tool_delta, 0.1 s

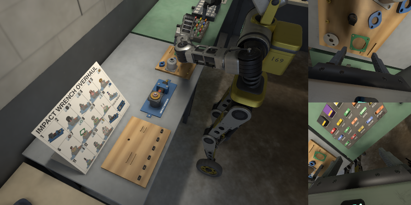R 375 723 1321, 0 100 0, 81 0 58, 110. L 176 825 1120, -8 97 21, -97 -13 22, 75. Base. Camera 911, 0 79 62, 100 0 0

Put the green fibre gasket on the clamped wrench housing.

R500500500 L496496527500499500500 B500500500
